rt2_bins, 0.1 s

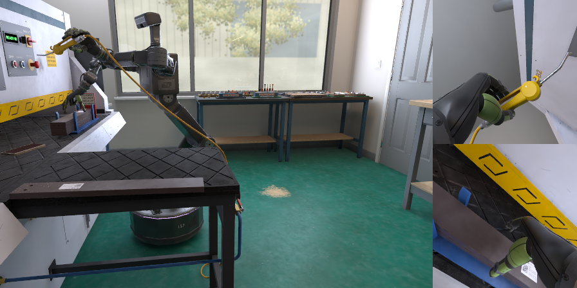R 502 -181 108, 1 2 -100, 95 -30 0, 96, tips 15 -9 124, 24 102 125, 7 102 125, -10 40 65, -22 40 58. L 529 347 469, 73 68 -9, -34 24 -91, 30, tips 15 -20 125, 21 -65 127, 4 -65 125, -12 -65 122, -27 -60 109. Base. Camera 638 1779 359, -49 -83 -26, -86 51 0

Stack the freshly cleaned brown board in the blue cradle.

0 124 125 143 128 128 130 0 128 128 128 128 128 128 128 128 128 128 128 128 128 128 128 128 128 128 128 128 128 214 128 128 128 128 128 128 128 128 128 128 128 128 128 128 128 128 128 128
